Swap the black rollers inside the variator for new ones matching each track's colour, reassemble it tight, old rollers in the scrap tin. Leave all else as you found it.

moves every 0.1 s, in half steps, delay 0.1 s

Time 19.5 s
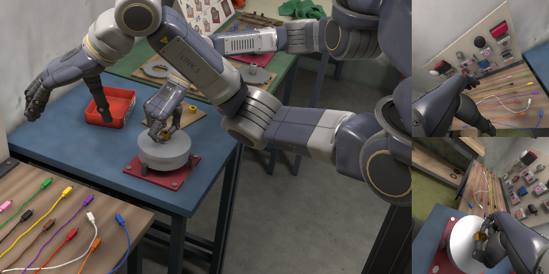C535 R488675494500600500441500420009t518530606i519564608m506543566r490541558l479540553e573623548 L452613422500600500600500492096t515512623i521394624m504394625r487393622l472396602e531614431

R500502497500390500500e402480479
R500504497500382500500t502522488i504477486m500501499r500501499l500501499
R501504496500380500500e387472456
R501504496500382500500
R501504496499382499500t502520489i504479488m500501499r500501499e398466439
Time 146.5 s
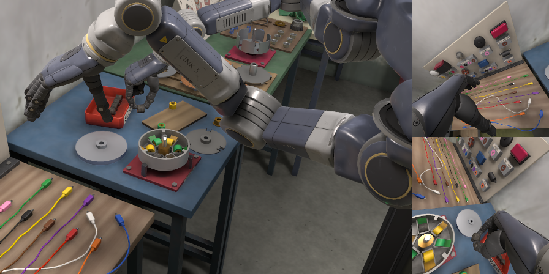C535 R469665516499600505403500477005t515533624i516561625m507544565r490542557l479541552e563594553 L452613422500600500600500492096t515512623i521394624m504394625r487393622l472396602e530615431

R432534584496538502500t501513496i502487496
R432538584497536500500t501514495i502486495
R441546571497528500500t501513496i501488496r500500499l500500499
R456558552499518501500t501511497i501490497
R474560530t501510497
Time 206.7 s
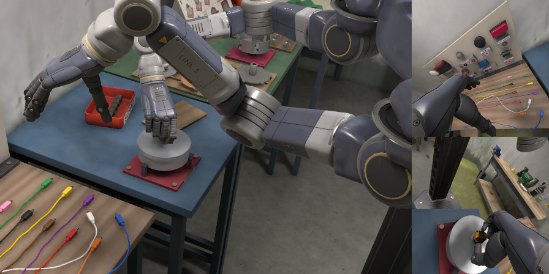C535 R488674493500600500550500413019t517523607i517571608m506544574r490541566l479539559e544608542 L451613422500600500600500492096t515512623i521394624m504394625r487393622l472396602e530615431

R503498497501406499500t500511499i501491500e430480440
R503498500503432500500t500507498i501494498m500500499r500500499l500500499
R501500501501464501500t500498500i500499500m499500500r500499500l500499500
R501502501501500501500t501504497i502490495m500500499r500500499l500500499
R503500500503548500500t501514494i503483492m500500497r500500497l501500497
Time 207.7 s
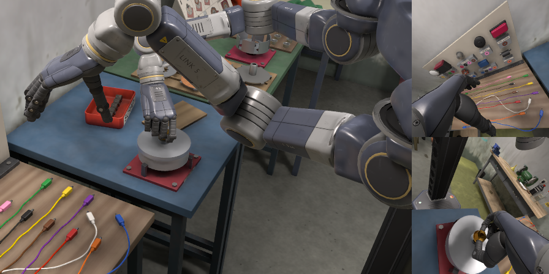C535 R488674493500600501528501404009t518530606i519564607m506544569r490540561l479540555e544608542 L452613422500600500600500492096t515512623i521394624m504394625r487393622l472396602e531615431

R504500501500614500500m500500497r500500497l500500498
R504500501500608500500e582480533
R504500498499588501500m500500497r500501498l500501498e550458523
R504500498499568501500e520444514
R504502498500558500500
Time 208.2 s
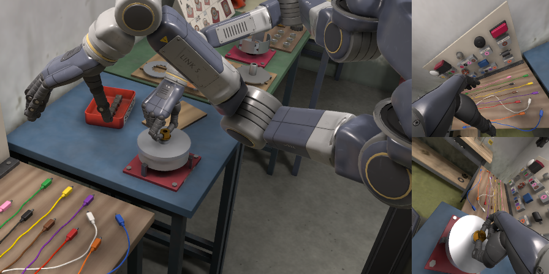C535 R488674494500600501440500420009t519530606i518564608m506544565r491541558l479540552e566603553 L452613422500600500600500492096t515512623i521394624m504394625r487393622l472396602e530615431

R504502498500556500500t501522487m500501498r499501499l500501499
R506502497499554499500e504492501
R506502494499554499500t500521488i505477486m500501499r499501499e524560501
R504502496500558500500e530596495
R504502496499558501500
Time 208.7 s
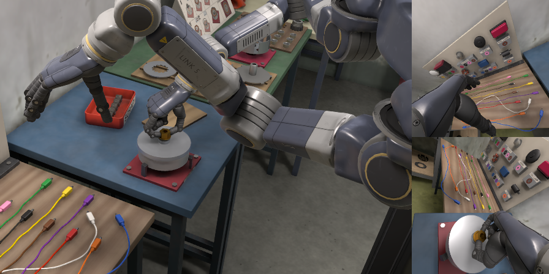C535 R488674494501600501408501461009t518530606i518564608m506545562r490542557l478542551e568599554 L452613422500600500600500492096t515512623i521394624m504394625r487393622l472396602e530615431

R504502496500568500500r500501499
R504502496500588500500
R504502496500596500500t501513494i503485493
R504502496500586500500t500502499i500497499r500499500e444564455
R504502496500562500500t500499500i499501500
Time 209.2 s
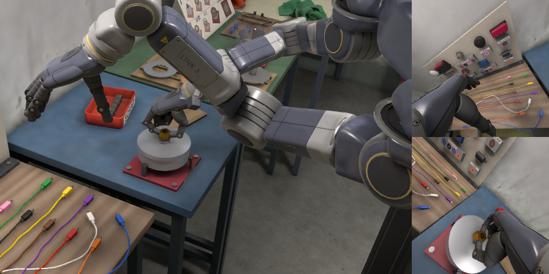C535 R489674494500600500405500533009t518530607i518564608m506545563r490543556l478542551e567623547 L452613422500600500600500492096t515512623i521394624m504394625r487393622l472396602e530615431

R501502496500530500500t500497500i499503500
Rt500496500i500504500
R501500499500502500500t500494500i499506501m500500502r500500502l500499501
Ri499507501m500499506r500499504
Rt499498500i499505500m500498507l501498505
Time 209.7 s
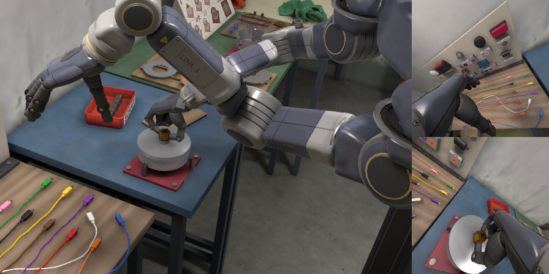C535 R489674494500600500414500551018t518524606i517569608m506545564r490541557l478541551e561628542 L452613422500600500600500492096t515512623i521394624m504394625r487393622l472396602e530615431

R501498496500484500500i500501500m500499507r500499506l501499504
R501498496500444500500m500500506l501498504e538462533
R501498499500412500500i500498500r500500504l500500504
R503498500500404500500r500500502e548418545
R501498499499406501500m500500501r500500502l500500502
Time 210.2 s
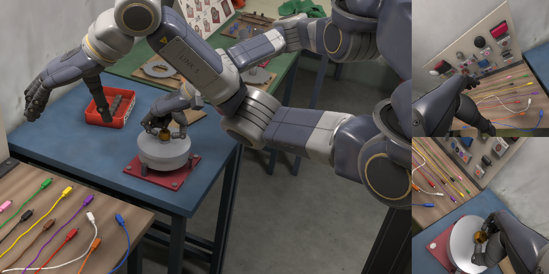C535 R489674494501600501400501508019t517523606i517571608m506543573r490540564l479539558e568621548 L452613422500600500600500492096t515512623i521394624m504394625r487393622l472396602e530615431

R500496497499418501500
R499496499499432501500
R499496499499440501500
R499496499499442501500l500500501
R499498499500438500500e496532496
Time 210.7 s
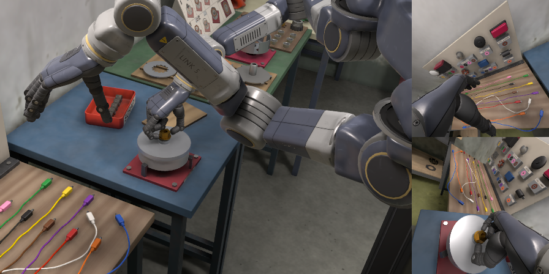C535 R488674494500600501418501442018t517524606i517570608m506543574r490540566l478539559e568599554 L452613422500600500600500492096t515512623i521394624m504394625r487393622l472396602e530615431

R501498496499434501500
R503498494497432500500
R503498494500420500500
R501498496501402501500e423516471
R501498496500388500500
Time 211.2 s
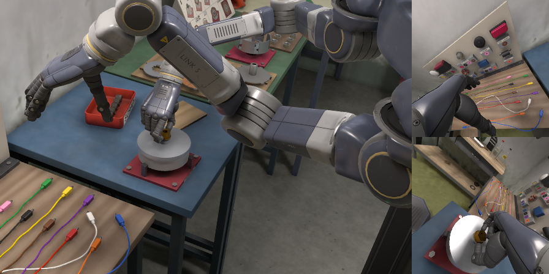C535 R488674494500600500473500404018t517524606i517570608m506543574r490540566l478539560e563609551 L452613422500600500600500492096t515512623i521394624m504394625r487393622l472396602e531615431

R501498496500384500500e394494449
R504500496500384500500
R504498496501384501500e401480433
R506498497501396501500t501508500i501491500
R504498498503418500500t501507500i501497499
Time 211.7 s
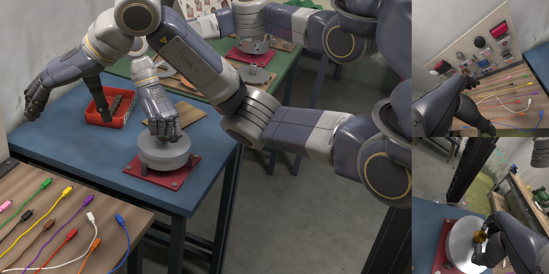C535 R488674493500600499572500431018t517524606i517570608m506543574r490540566l478539560e537607537 L452613422500600500600500492096t515512623i521394624m504394625r487393622l472396602e531615431

R503500500503446500500t501510497i502490496m500500498r500500498l501501498e464486466
Rt500500499i501495498m500501500r500501500l501500499
R501500499500518500500t501508496i502488495m500500498r500500498l501500498
R501500499500564500500t502517492i504481490m500500497r500500497l500500497
R500500500501596501500t501515493i503483491l501500497e561518552
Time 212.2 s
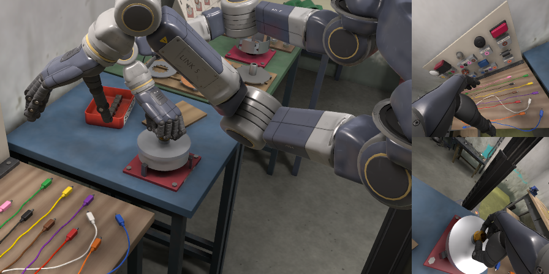C535 R488674493500600500584500446010t518529606i518564607m506544572r490540564l479539558e530605531 L452613422500600500600500492096t515512623i521394624m504394625r487393622l472396602e531615431

R500500503500610500500t501518491i504482489m500500497r500500497
R501502501500616500500t502520489i505480487m500500497r500500497l501501498e596518561
R501502501500618500500t502521489i505479487m500500497l500500498
R501500501500614500500m500500497r500500497l500500498e597502545
R501500501500610500500m500500497r500501497l500500498
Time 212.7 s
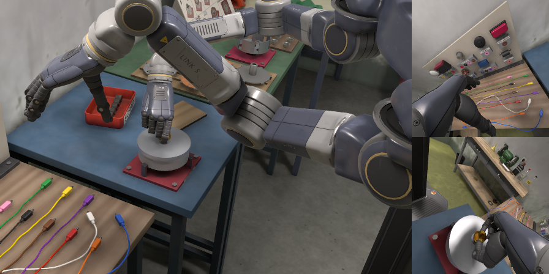C535 R488674493500600500496500400009t518530606i518564607m506544567r490540560l479540554e553610546 L452613422500600500600500492096t515512623i521394624m504394625r487393622l472396602e531615431

R501500501500600500500m500500497l500501498e567474528
R503500500499582501500e534448519
R503500500500566500500m500501498r499501499l500501499
R503502500500560500500e506464506
R504502498500558500500e518512504
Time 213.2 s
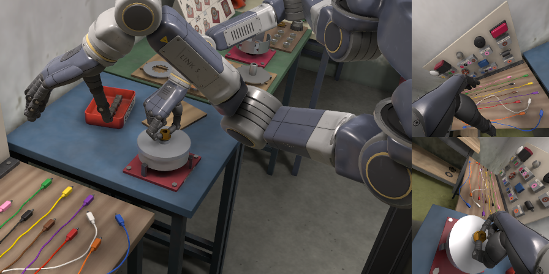C535 R488674494500600501426501433009t518530606i518564607m506544563r490541557l479541552e567600553 L452613422500600500600500492096t515512623i521394624m504394625r487393622l472396602e530614431

R506502497500560500500i505479486r500501499l500501499e528566496
R506502497500564500500e525588488
R506502497500566500500
R504502496501580499500
R503502497501598499500t501520491i504480488r500501500
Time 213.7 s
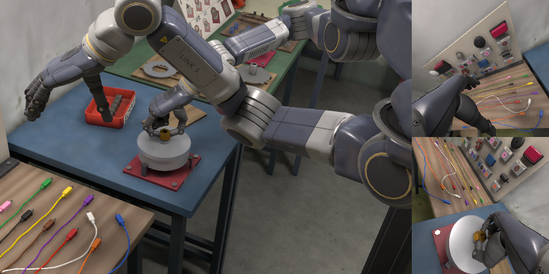C535 R488674494500600500401500487009t518530606i518564607m506545563r490542556l478542551e572613552 L452613422500600500600500492096t515512623i521394624m504394625r487393622l472396602e530615431

R503502497500596500500t501509496i502490495e449578452
R503502497500578500500t500499500i499500500r500499500
R503502497500548500500t501498500i499502500r500499500
R503500497501520499500t500497501i499504500
R504500498t500496501i499505500
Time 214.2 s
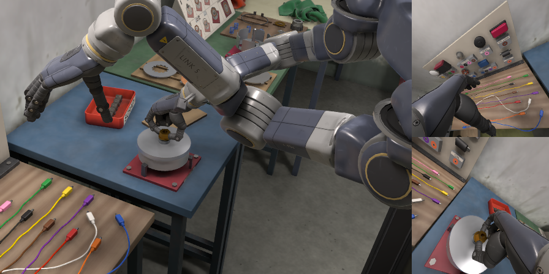C535 R488674494499600500414499551012t517528607i518565607m506545563r490542556l478542551e563631541 L452613422500600500600500492096t515512623i521394624m504394625r487393622l472396602e530615431

Rt500495500i500505500m500499504r500499502l500499501
Rt500495499i500503500m500499507r500499506l501498505
Rm500498507r500499506l500499504
Rt499500500m500500506l501498504
R501500499m500500504r500500502l501498503
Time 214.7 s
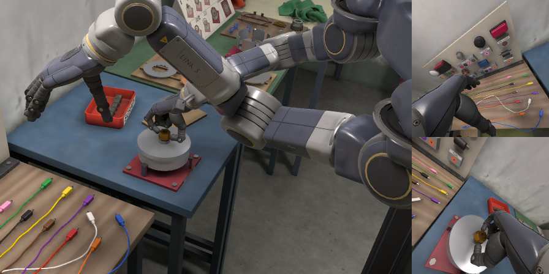C535 R489674494500600500414500551019t517522606i517570608m506543570r490541562l478540555e562631541 L452613422500600500600500492096t515512623i521394624m504394625r487393622l472396602e530615431

Rm500501503r500500502l501499503
R503500497r500500502
Rr500500502
Rm500500501r500500502l500500502
R501498499500486500500
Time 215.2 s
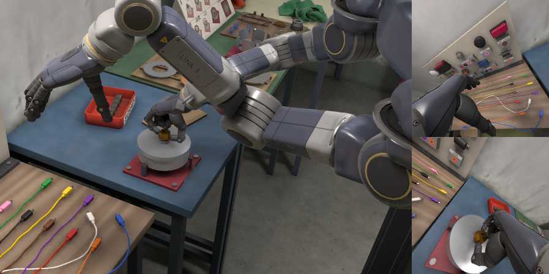C535 R489675494500600500414500551019t517523607i517570608m506544574r490541565l479539558e562631541 L452613422500600500600500492096t515512623i521394624m504394625r487393622l472396602e530615431

R501498499500448500500e536464534
R500498500500414500500
R500498500499404501500e549420550
R501498499499406501500
R501498499499416501500
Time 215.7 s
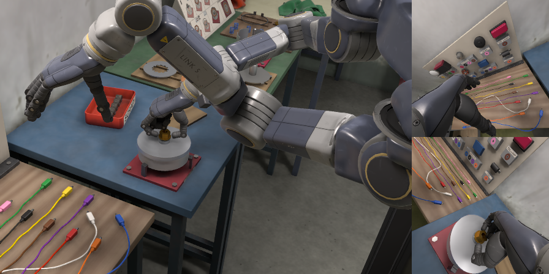C535 R489675494501600501400501492019t517523607i517570608m506543574r490541566l479539560e571620549 L452613422500600500600500492096t515512623i521394624m504394625r487393622l472396602e530615431

R499496499499428501500
R497496497499436501500
R499498499500438500500
R499498499500436500500e487522493
R501496496499432501500
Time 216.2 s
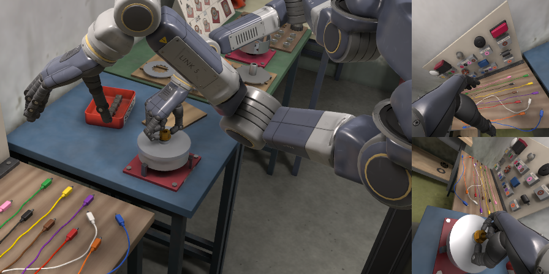C535 R488675494501600501426501433019t517523607i517570608m506544574r490541566l479539560e569602554 L452613422500600500600500492096t515512623i521394624m504394625r487393622l472396602e530615431

R503496494499428501500
R503498494500414500500
R501500496500398500500
R501500496500388500500e401502459
R503498494500384500500
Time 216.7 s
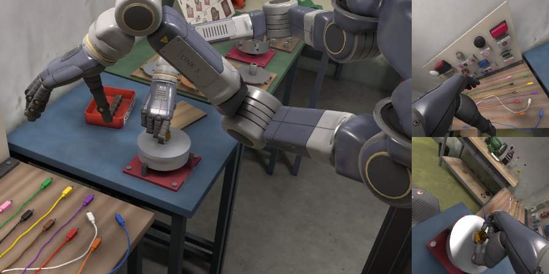C535 R488675494500600500498500400019t517523607i517570608m506544574r490541566l479539560e558612548 L452613422500600500600500492096t515512623i521394624m504394625r487393622l472396602e531615431

R503498494501384501500e394478441
R503498497501384501500t501502500i500498500
R504496498503400500500t501510500i501490500e421478438
R504498498501422499500t500506499i500497499m500500499l500500499
R503500500500452500500t501511495i502490495m500500497r500500498l500501498
